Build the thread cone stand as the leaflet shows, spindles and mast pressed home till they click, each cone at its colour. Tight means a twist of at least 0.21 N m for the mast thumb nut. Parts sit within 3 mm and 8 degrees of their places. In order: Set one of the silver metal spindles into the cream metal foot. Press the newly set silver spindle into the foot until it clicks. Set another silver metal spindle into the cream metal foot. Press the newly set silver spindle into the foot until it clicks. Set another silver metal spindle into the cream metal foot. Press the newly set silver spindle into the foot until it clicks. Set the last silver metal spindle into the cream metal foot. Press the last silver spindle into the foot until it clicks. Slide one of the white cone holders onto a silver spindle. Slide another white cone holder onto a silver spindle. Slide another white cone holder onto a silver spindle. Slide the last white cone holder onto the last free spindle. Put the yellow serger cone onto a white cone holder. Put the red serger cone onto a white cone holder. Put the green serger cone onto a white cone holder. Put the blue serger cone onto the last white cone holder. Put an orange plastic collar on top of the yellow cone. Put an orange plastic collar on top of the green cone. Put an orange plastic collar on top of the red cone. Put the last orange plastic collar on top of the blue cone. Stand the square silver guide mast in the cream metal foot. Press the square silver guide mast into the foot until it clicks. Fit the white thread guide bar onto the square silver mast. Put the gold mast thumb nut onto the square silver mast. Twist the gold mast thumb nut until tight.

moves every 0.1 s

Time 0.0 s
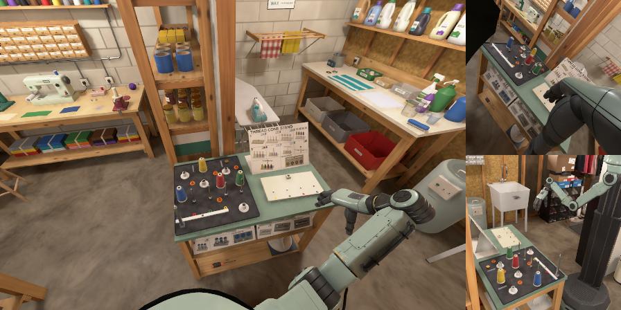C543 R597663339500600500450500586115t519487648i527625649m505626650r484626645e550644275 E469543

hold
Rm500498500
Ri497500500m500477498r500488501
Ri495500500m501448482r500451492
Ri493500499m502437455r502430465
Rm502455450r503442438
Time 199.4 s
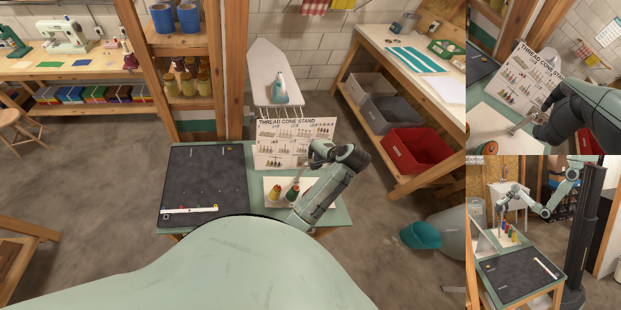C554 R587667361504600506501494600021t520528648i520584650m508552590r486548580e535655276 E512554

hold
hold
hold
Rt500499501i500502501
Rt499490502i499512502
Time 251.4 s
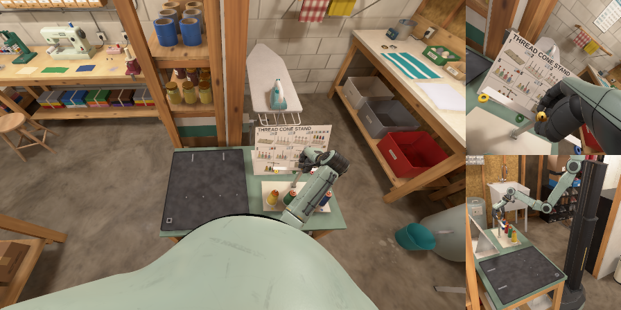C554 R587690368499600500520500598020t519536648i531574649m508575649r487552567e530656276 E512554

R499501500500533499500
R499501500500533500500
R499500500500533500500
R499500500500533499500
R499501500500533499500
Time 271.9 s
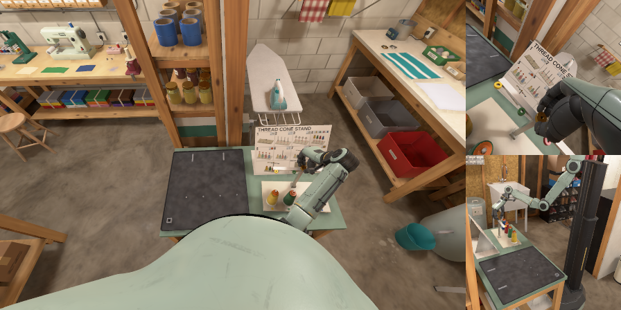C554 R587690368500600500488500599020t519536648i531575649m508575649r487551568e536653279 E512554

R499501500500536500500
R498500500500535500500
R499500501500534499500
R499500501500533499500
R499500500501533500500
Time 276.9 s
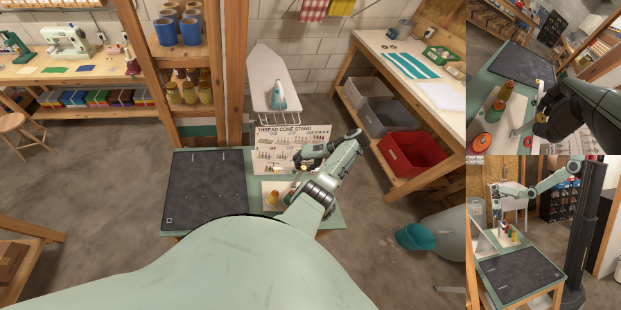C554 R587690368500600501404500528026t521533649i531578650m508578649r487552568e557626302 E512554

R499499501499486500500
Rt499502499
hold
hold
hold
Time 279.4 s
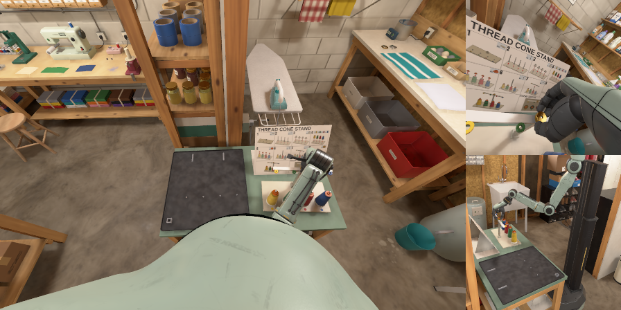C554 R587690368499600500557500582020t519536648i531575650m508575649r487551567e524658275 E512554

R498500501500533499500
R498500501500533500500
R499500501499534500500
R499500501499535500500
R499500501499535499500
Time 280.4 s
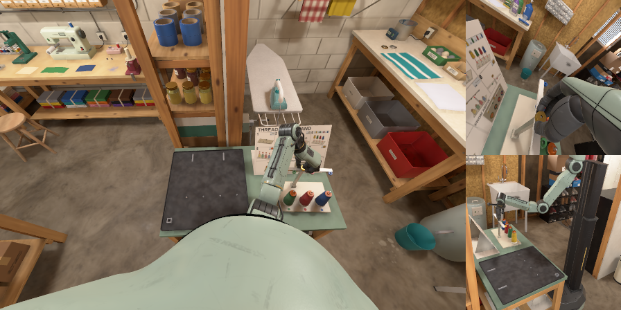C554 R586690368500600501591500459020t520537648i531576650m508575649r487551567e524648298 E512554

R500500500499531500500
R500499500499515500500
hold
hold
R500498500500498501500t501507499i499495499m500496499
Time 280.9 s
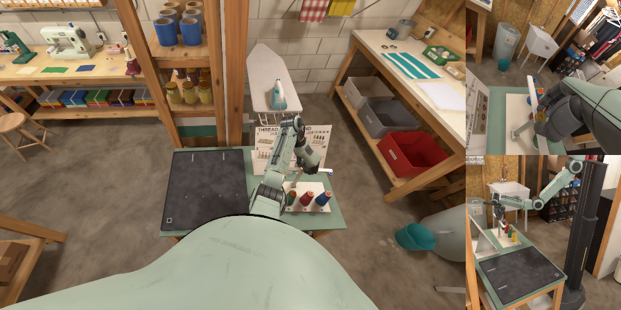C554 R586690368501600500576499435020t520537648i531576650m508575649r487551567e527641305 E512554

R500498500500494501500t500502500i500498500m500499500
R500498500500481500500t499500500i500501500m500501500
R499498500500467500500t500500499
R499498499500461500500t500499500i500501500m500501500
R500499499501460499500t500499500i500501500m500501500
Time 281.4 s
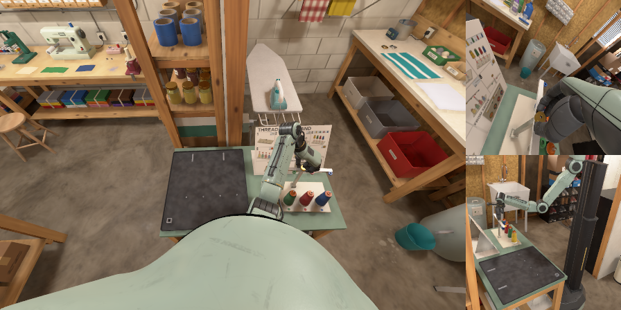C554 R586689368500600499596500474023t520535648i531578650m508577650r487551567e523650295 E512554

R500500500501461499500t500499500
R500501500500462500500
R500501500500464500500
R500500500501465500500
R499500500501466500500t500501500
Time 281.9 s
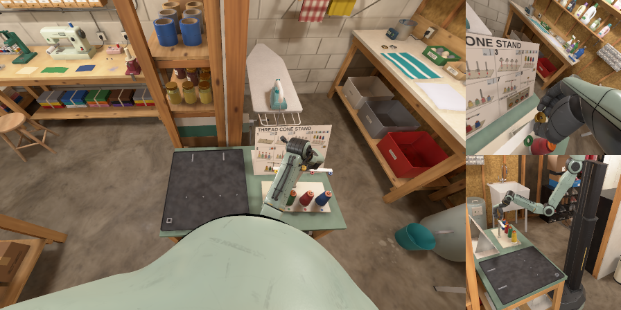C554 R586689368500600499590500544025t520534648i531578650m508578650r487551567e521658279 E512554

R499501499501466500500
R500501500501467501500
R500501500500468501500m500500499
R500500500500467500500
R500501500500467501500
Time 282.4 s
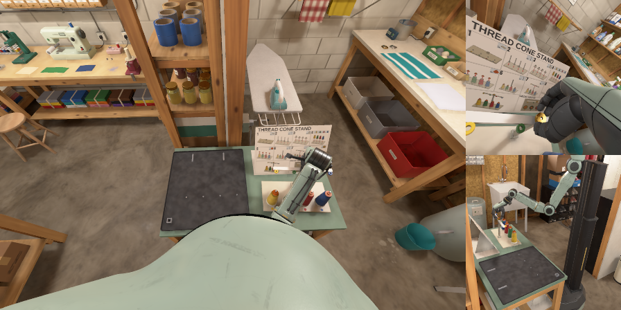C554 R586689368501600500546500589024t520535648i531578650m508578649r487551567e525658275 E512554

R500501500500467501500
R501500500500465501500m500499500
R501500500500464501500
R501501500500463501500
R500501500499461501500
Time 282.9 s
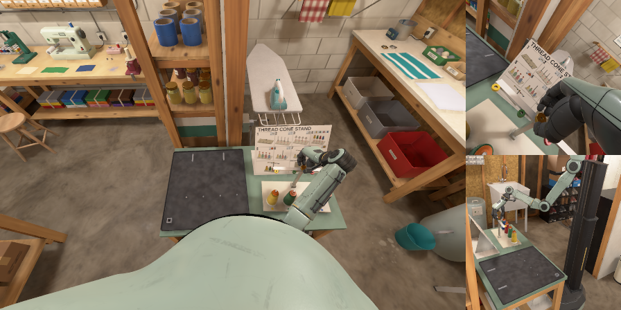C554 R586689368501600500480500598025t521534648i531578650m508577649r487551567e537652280 E512554

R500500500499460501500
R501500501499461501500t499501499
R500500501499461501500
R499499500499462501500
R499499500499467501500t498502499
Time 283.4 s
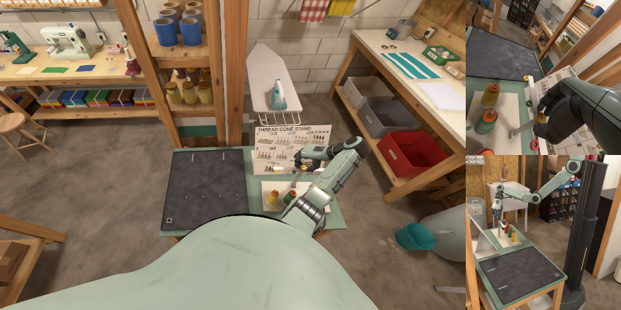C554 R586690368501600501418500558025t521533648i531578650m508577649r487551567e552637294 E512554

R499499500499470500500
R499499500499472500500
R499499501499476500500t499502500
R499499500498486500500t499503500
hold
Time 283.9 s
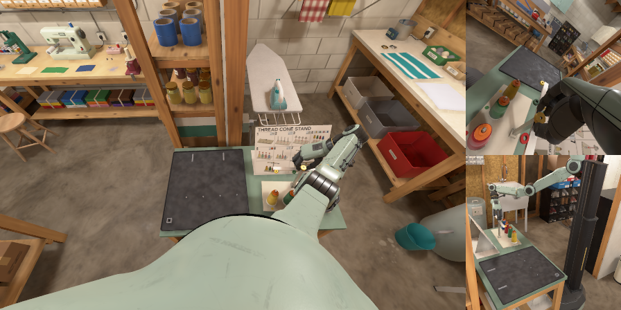C554 R586690368500600501401500516025t519534648i531578650m508577649r487551567e559622306 E512554

Rt500503500
hold
R499500500t500499501i500497500m500499501r500497513
R499501500500502500500i500494500m500497501
R499501500500503500500t501499500m500496501
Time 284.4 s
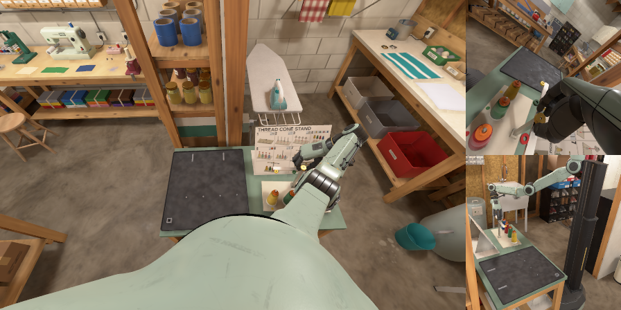C554 R586689368500600500401500517024t519532649i531575650m508576650r487548577e559622306 E512554

R500502500500503500500t501503500i500499500m500500499
R500501500500507500500t501510498i499498499m500498499r500500499
R500501500500517500500t502518495i498494497m500495497r500500496
R499500500501525500500t502521494i498490497m499492497
R499500499501529500500t503521494i498490497m499492497r500500496
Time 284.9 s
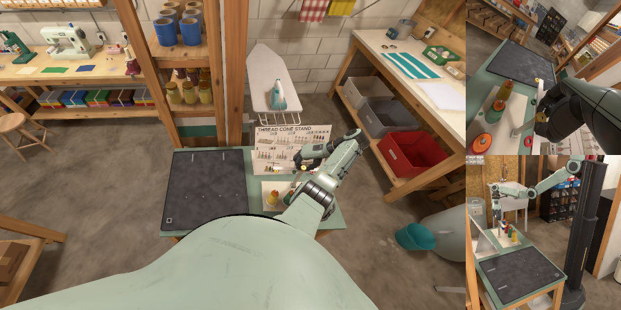C554 R586690368501600500409501541019t519535648i530573650m508574649r487548577e555630299 E512554

R499500500500532500500r500500497
R499500500500536501500r500500497
R499500500501538500500r500501497
R499500500501539500500r500501497
R499500500501541500500
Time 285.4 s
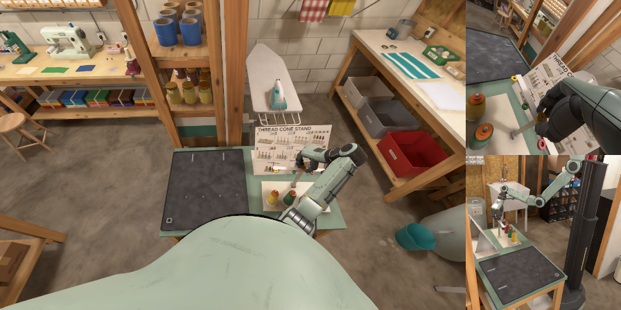C554 R586690368500600500448501585019t517536648i530573650m507574649r487549572e543647285 E512554

R499499500501540500500r500501497
R499499500500538499500
R500499500500536499500
R500499500501535499500t507519495m500489496r500501498
R501499500500534499500
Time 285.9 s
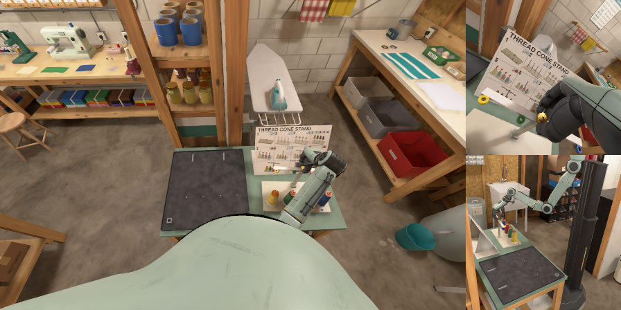C554 R586690368500600500524500597018t515537648i530571649m508576650r487551568e529657275 E512554

R501499500500533500500t509519494i499492497m500489495r500501499
R501500500500533500500
R500500499500533499500
R500500499500534499500
R501500499500534500500t508518495i498494498m499486494
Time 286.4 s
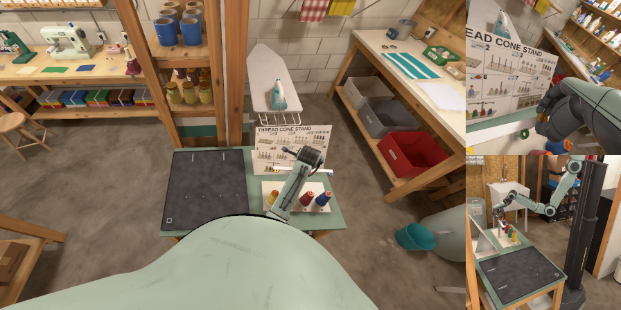C554 R586690368500600501572500569017t518538648i531570649m508577650r487551567e521659275 E512554

R502500498499534500500
R502500497499535500500t504517495i498495498m499483493
R502500496499536500500
R501500495499538500500
R500500494499541501500t499516495
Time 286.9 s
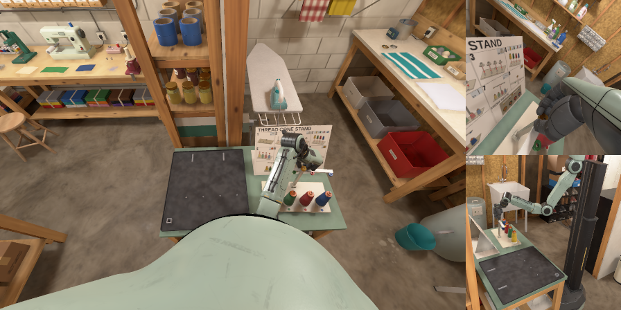C555 R586690369501600502600499503014t522540648i530567648m509578650r487551567e521654286 E512554

R500501494498542501500i500498500m498482493
R499501494498541501500
R498501494498541502500
R497501493498530502500
R497501493498513501500
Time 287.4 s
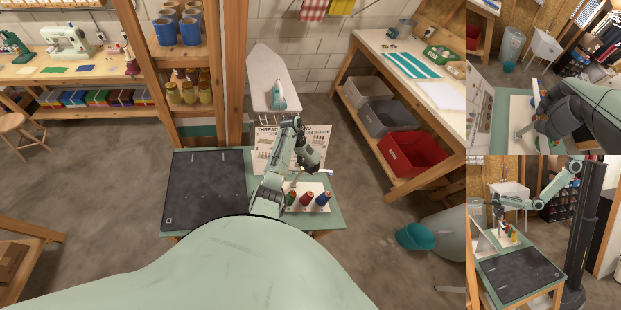C555 R587690369501600501580500440014t520539648i531566648m508578651r487551567e526642304 E512554

Rt501516495i499501500m499481492
hold
Rt501515495m499483492
R495501493499500502500t501507498m500492497
R495500492499498502500t500501500i500498499m500501500
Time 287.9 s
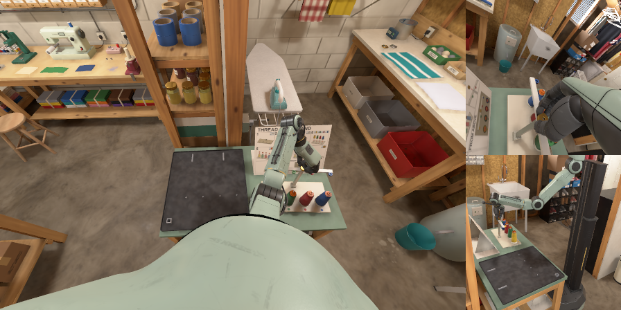C555 R587690369502600501577499436017t520538648i531569649m508577650r487551567e526641305 E512554

R494500492499497501500t499500500i500497499
R494501492499497501500i500497499m500502500
R495501493499486501500t498501499i499497499m500502500
R496501494499470501500t498500499i498497498m500503500
R496501495499462501500t498499499i498498498m500503500
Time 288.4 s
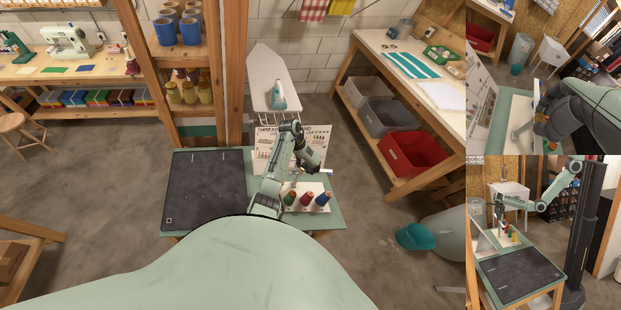C555 R586689367501600501590499457023t520535648i532573650m508580650r487551567e523648297 E512554

R496501496499460501500t499499499
R497501497499460501500i498494497m500500501
R497501498500461500500m500499500
R497501500500462500500i497490497
R496501500500463500500i498488497
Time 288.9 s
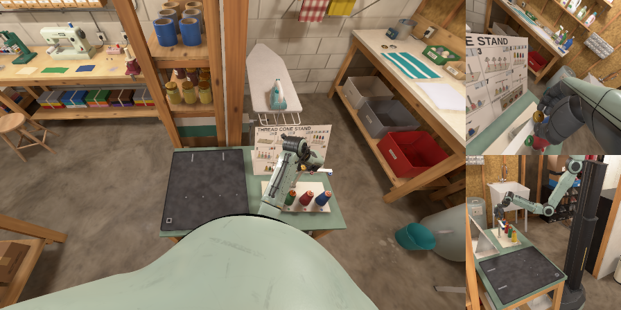C554 R586690367501600500598499521027t520534648i532578649m508581651r487551567e519657281 E512554

R496501500500464501500i498487496
R496501499500465501500i498486495
R496502499500466501500i498484495
R496502497500466501500i498484495
R497502497500465501500i498484495
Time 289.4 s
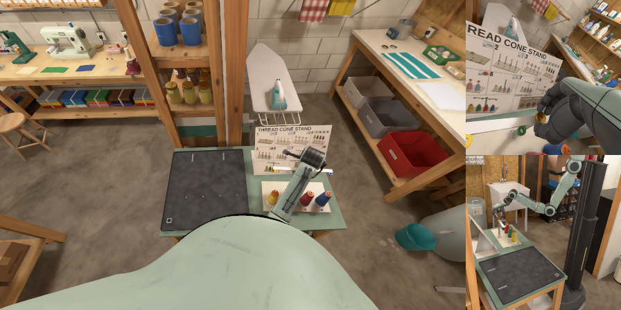C555 R586689367501600500559500580025t520534647i531574649m508581650r487551567e523659274 E512554

R498502496500465501500i498485495
R499502496500465501500
R500501496500465501500
R502501497500463501500i498492497
R503501498500462500500t500501501i498495499
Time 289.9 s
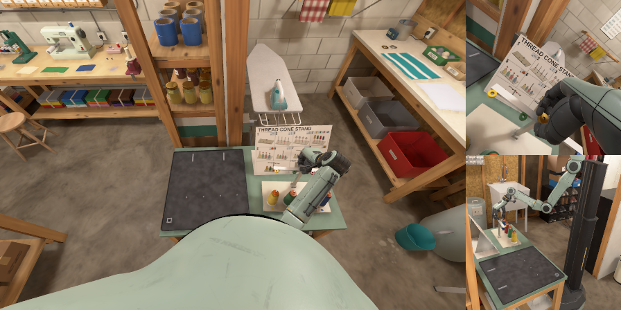C554 R585690367501600500497500600020t520534647i530564646m508582650r487551567e533655277 E512554

R502501498500460500500i498497499
R501502499499458501500i499498499
R502501499499462501500i499498500
R502499499501477501500i500500501
R501499499501492501500i500501500
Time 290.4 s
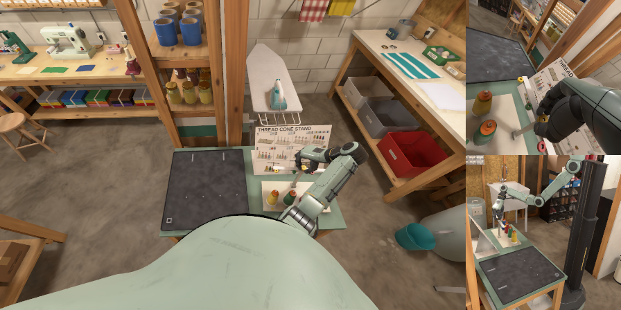C554 R585690367501600500439501579020t520535648i529566647m508581650r487551567e546644287 E512554

Ri500501500
R501500500i500501500
Ri501501500
Rt500502500i501505502m500497499r500497513
R500501500500501500500t500505500i501503502m500494499
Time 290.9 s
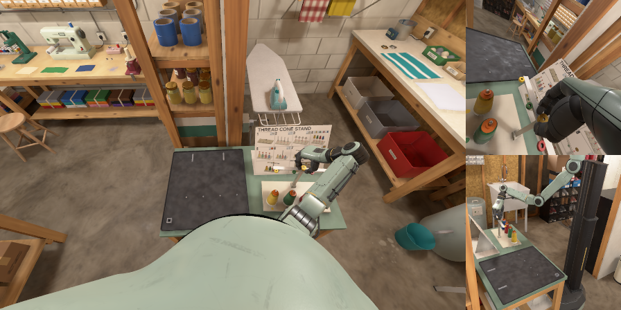C554 R586690367500600500436500577021t520535648i530569648m508581650r487550570e547644288 E512554

R500502500500503500500i500502502
R499502500500503500500t500501500i500502501m500499500r500500502
R499501500500507500500t500508497i499498499m500497498r500500498
R500501500500521500500t501516495i499494498m500493497r500500496
R500501500500534500500t502521493i499492497m500490496
